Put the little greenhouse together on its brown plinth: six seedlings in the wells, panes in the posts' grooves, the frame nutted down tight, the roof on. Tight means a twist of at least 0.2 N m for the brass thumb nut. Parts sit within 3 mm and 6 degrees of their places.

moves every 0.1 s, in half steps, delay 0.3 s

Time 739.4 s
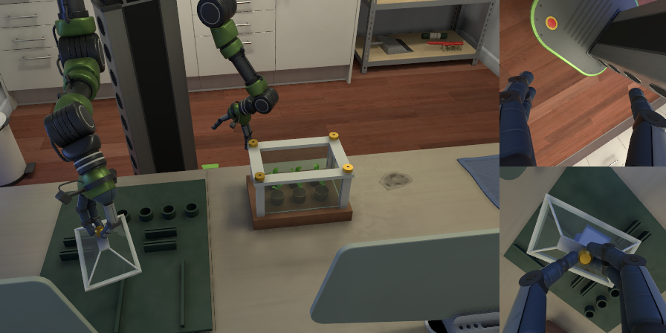C539 R418676422489598482416500555010t500487644i512514646m488515646e388626526 L475751607469594514414466537126t500575645i512426647m488426647e470629610

R610448564502460500500
R608450565502460500500
R610452566500460498500
R610452566500460498500
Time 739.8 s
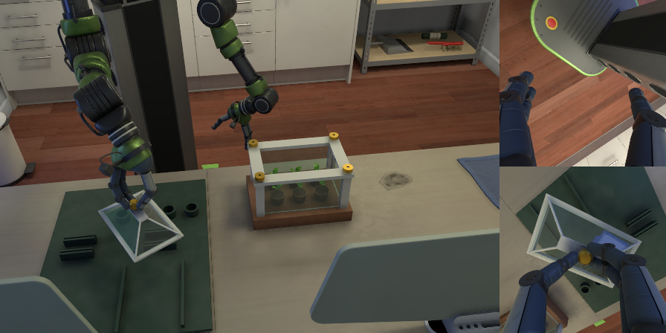C539 R436667433493598480406500534010t500487644i512514646m488515646e391626528 L475751607469594514414466537126t500575645i512426647m488426647e470629610

R611456568500458498500
R610458566502458500500
R611462568502460500500
R613464567502460500500
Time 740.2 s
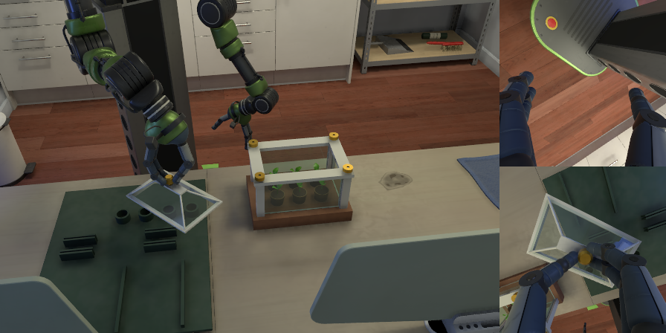C539 R456659444498598479401500511010t500487644i512514646m488515646e395626528 L475751607469594514414466537126t500575645i512426647m488426647e470629610

R613468567500462500500t500509497i500491497m500491497
R613470567500462498500
R613472569500462498500
R613474569502462500500
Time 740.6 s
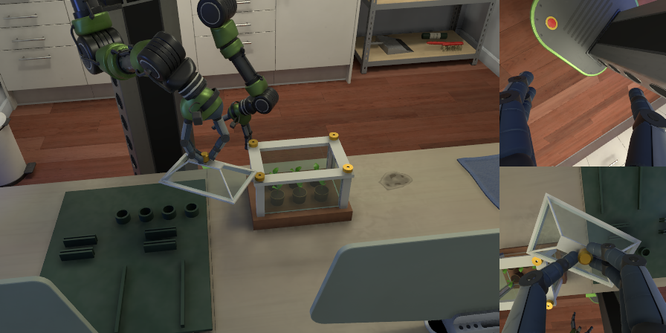C539 R475653455502598479401499487010t500487644i512514646m488515646e403624526 L475751607469594514414466537126t500575645i512426647m488426647e470629610

R615476567502464500500
R615478567502466500500
R615484569500466498500
R613492567500468498500
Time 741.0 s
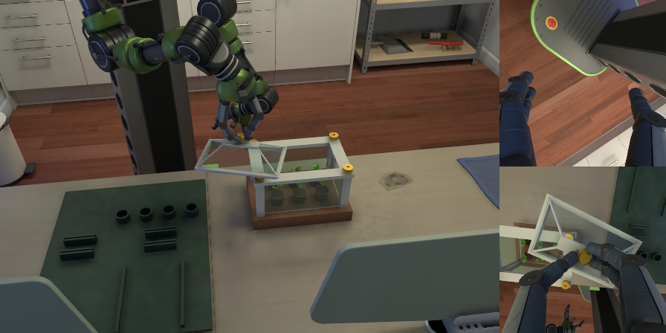C539 R495649466507598480406499465010t500486645i512513646m488514646e413620524 L475751607469594513414466537126t500575645i512426647m488426647e469629610

R602512564500472498500
R587530555500478498500
R561546539
R532552523
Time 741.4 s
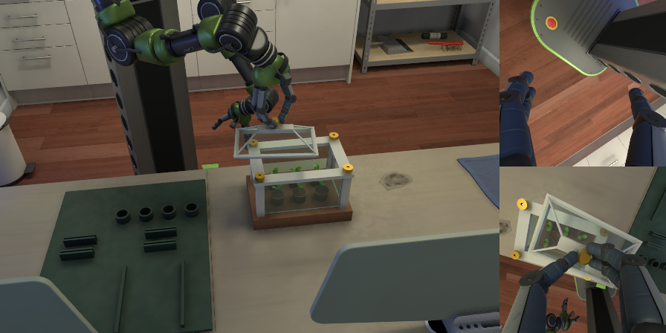C539 R515647478510598482415499447010t500486645i512513646m488514646e425615523 L475751607469594514414466537126t500575645i512426647m488426647e469629610

R511538510
hold
R498504500
hold
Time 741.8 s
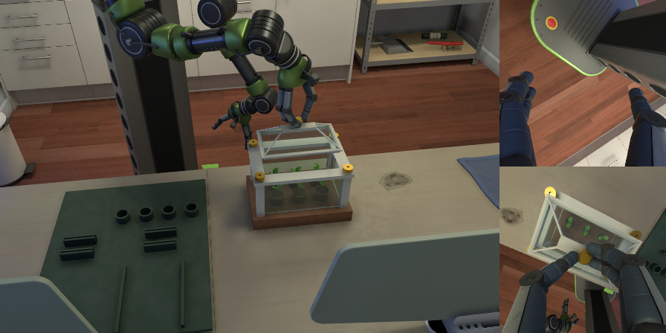C539 R526655484512598483419499441010t500486645i512513646m488514646e429613524 L475751607469594513414466537126t500575645i512426647m488426647e469629610

hold
hold
hold
R496498501
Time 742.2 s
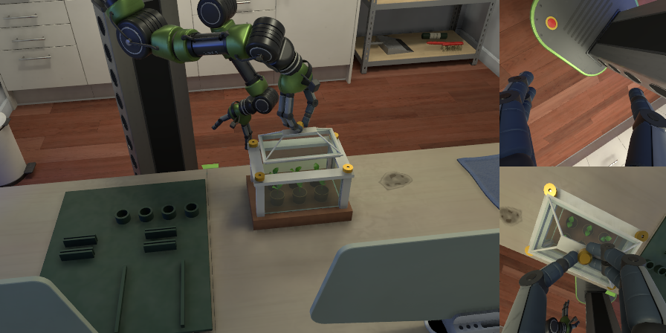C539 R526657484513598483419500441010t500486645i512513646m488514646e429613524 L475751607469594513414466537126t500575645i512426647m488426647e469629610

R494498499
hold
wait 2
R497506503
R499514502500500502500
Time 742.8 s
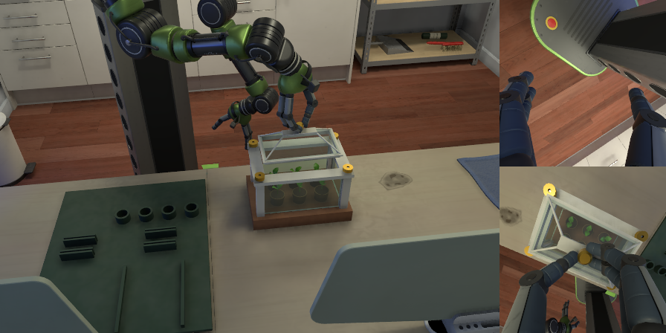C539 R526657484513598483419500441010t500486645i512513646m488514646e429613524 L475751607469594513414466537126t500575645i512426647m488426647e469629610

R499522502
R499526502
R499524502
R497522503
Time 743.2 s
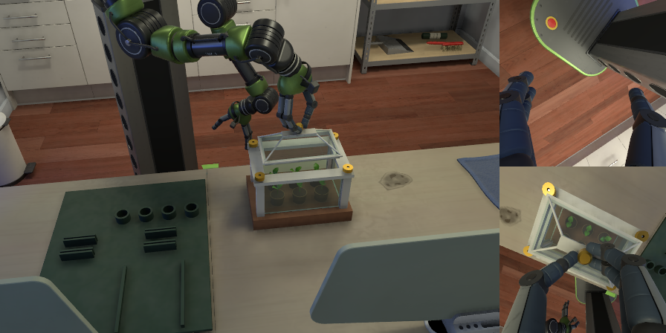C539 R526658484512598483419499441010t500486645i512513646m488514646e429613524 L475751607469594513414466537126t500575645i512426647m488426647e469629610

R498512500
hold
hold
hold
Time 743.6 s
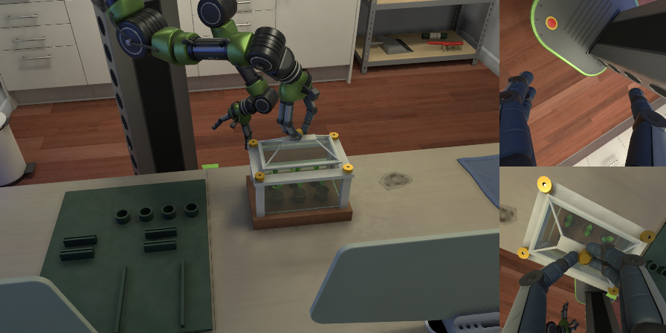C539 R526663484512598483419499441010t500486645i512513646m488514646e429613524 L475751607469594513414466537126t500575645i512426647m488426647e469629610

hold
R498502500
R498506500499500502500
R498510500
R499510502
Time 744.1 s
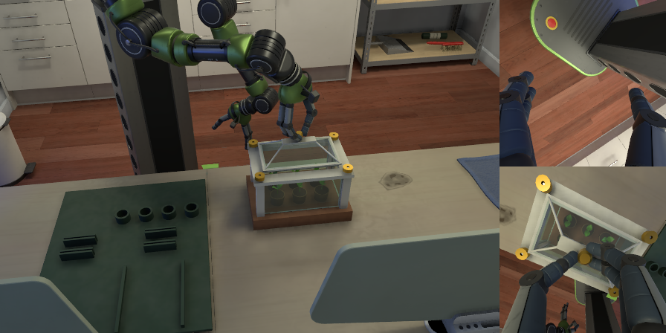C539 R526663484512598483419499441010t500486645i512513646m488514646e429613524 L475751607469594513414466537126t500575645i512426647m488426647e469629610

R499512502
R496510501
R496504501
hold
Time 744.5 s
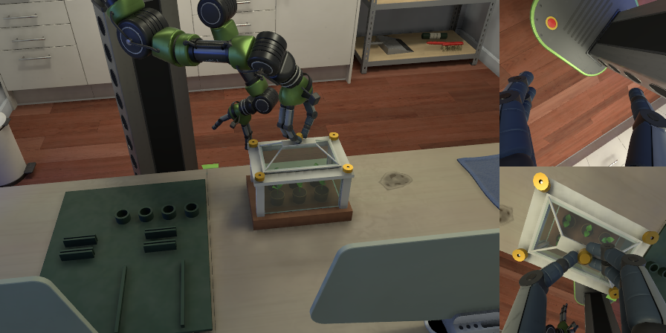C539 R526665484510598482419498441010t500486645i512513646m488514646e429613524 L475751607469594513414466537126t500575645i512426647m488426647e469629610

hold
R498500500t500507498i500494498m500494498
Rt500502499i500498499m500498499
Rt500499500i500501500m500501500
Rt500498500i500502500m500502500
Rt500497500i500503500m500503500
Rt500495500i500505500m500505500
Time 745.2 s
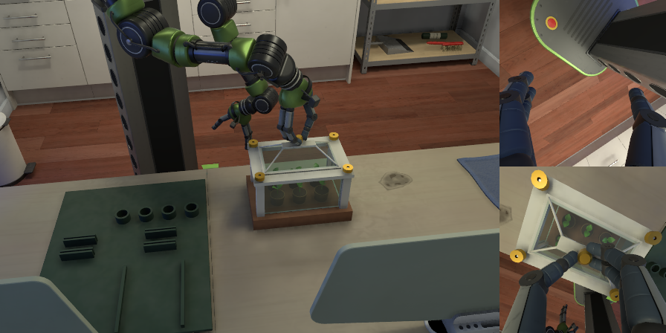C539 R526666484511598482419498441013t500485645i512515646m488516646e429613524 L475751607469594513414466537126t500575645i512426647m488426647e470629610

Rt500486500i500515500m500515500
Rt500486500m500513500
hold
Rt500495500i500505500
hold
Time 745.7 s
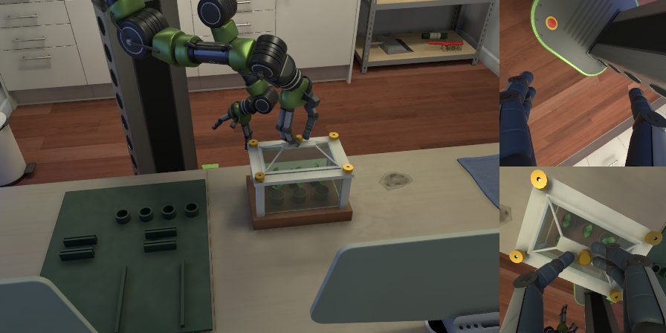C539 R526667484510598482419498441035t500474645i512526646m488527646e429613524 L475751607469594513414466537126t500575645i512426647m488426647e470629610

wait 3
R496494501
R496476501
R493456504
R480436509
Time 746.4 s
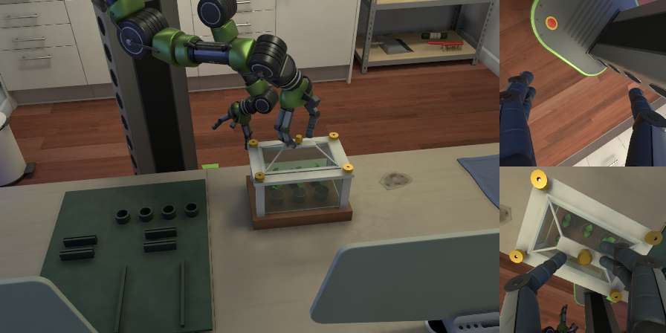C539 R526667484510598482419498441044t500469645i512530646m488530646e429613524 L475751607469594513414466537126t500575645i512426647m488426647e469629610

R459426518
R433428530
R411438540
R404448544
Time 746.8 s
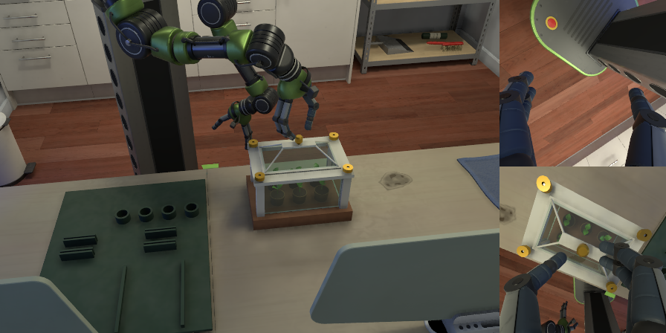C539 R523658485511598482419498441045t500469645i512530646m488530646e427614525 L475751607469594513414466537126t500575645i512426647m488426647e469629610

R407454541
R422462533
R439472527
R463484517 L500500500
